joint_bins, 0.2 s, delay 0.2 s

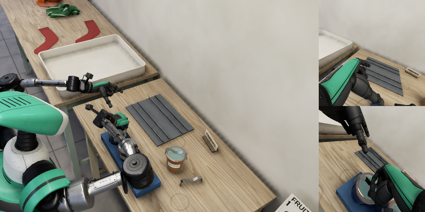R joints 121 28 -100 117 62 -67 87, 491 59 117, 5 14 -99, 97 23 8, 0, tips 17 40 104, 20 51 106, 6 44 68, -10 41 60, -22 40 55. L joints 80 75 -56 131 52 -56 111, 557 170 199, 39 -67 -63, -86 -50 0, 71, tips 15 12 123, 15 -105 123, 6 -44 74, -9 -40 66, -21 -39 60. Torso joints 157. Base. Camera -8 -814 1186, 48 56 -68, 78 -62 5

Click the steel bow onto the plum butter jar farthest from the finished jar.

131 129 131 129 132 126 126 1 128 128 128 128 128 128 128 129 127 128 129 127 128 129 127 128 129 128 129 128 128 128 189 128 128 128 128 128 128 128 128 128 128 128 128 128 128 128 128 128 128 128
